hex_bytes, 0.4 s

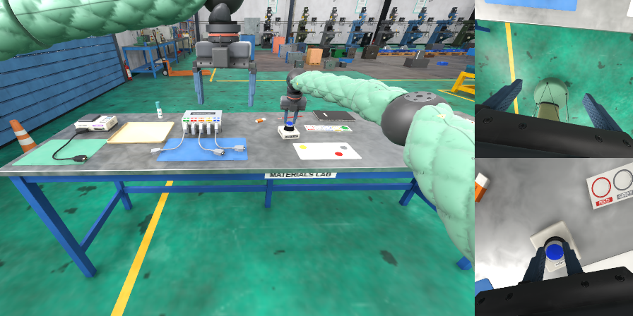R 257 393 939, 3 98 19, 99 0 -13, 31. L -28 149 487, 0 100 0, 99 0 -13, 110. Camera 471, 0 54 84, 100 0 0

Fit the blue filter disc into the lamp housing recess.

7E680483C800800800C308007FC801800800800000
